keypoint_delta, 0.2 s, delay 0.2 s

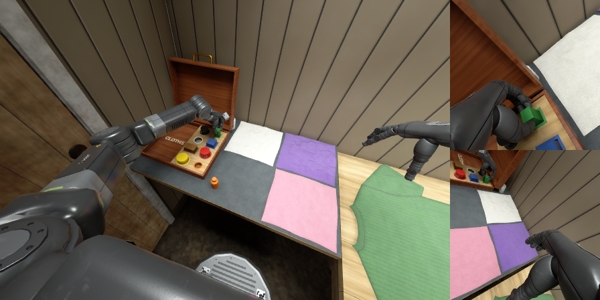R 424 328 259, 0 100 0, -29 0 96, 96, tips 15 -12 123, 21 106 124, 4 106 125, -13 107 122, -28 104 102. L -42 543 612, 0 100 0, -41 0 -91, 19, tips 15 -29 124, 24 -63 125, 6 -63 125, -10 -43 56, -22 -41 51. Base. Head 18 48. Camera 1430, 0 75 66, 100 0 0

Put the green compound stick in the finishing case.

R500500500t500500500i500500500r500500500 L501509499506501514494501487t501483495i499508498m499510496r501501500l500500500 B500500500
